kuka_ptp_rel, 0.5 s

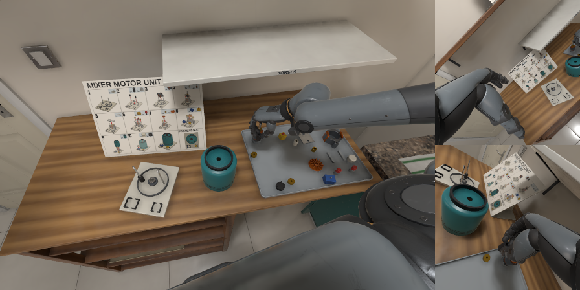R joints 53 101 -86 126 74 -17 8, 485 -315 1055, 1 1 -100, 80 60 2, 8, tips 16 36 123, 25 62 125, 6 59 124, -13 42 57. L joints 15 89 44 124 110 -103 25, 390 328 1487, 0 1 -100, -94 34 0, 96, tips 17 13 122, 29 -106 123, 6 -107 125, -18 -107 121. Torso joints 843. Base. Head -20 54. Camera 120 -25 1589, 56 -20 -80, -34 -94 0

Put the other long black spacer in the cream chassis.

R: PTP_REL {A1 11.03, A2 -6.94, A3 0.69, A4 5.10, A5 4.87, A6 -9.12, A7 -3.53}
R: GRIP(0.0)
L: PTP_REL {A1 0.01, A2 0.07, A3 -0.09, A4 0.09, A5 0.01, A6 0.11, A7 0.08}
